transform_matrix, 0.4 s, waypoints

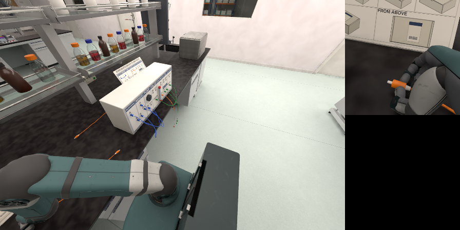R 582 386 816, 6 60 -80, 100 -9 0, 0, tips 18 35 106, 19 57 108, 6 43 69. Base. Head -66 46. Camera -26 100 1559, 29 -64 -72, -91 -41 0
matrix: 0.074 0.996 0.059 0.582 0.793 -0.094 0.602 0.386 0.605 0.003 -0.796 0.816; gripper: 0.000; thumb: 0.018 0.035 0.106; index: 0.019 0.057 0.108; middle: 0.006 0.043 0.069
base: 0.000 0.000 0.000
head: -1.149 0.798

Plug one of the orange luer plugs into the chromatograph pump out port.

matrix: 0.174 0.974 0.142 0.577 0.676 -0.223 0.703 0.360 0.716 -0.026 -0.697 0.898; gripper: 0.001; thumb: 0.019 0.045 0.101; index: 0.021 0.047 0.102; middle: 0.006 0.043 0.064
head: -1.147 0.798
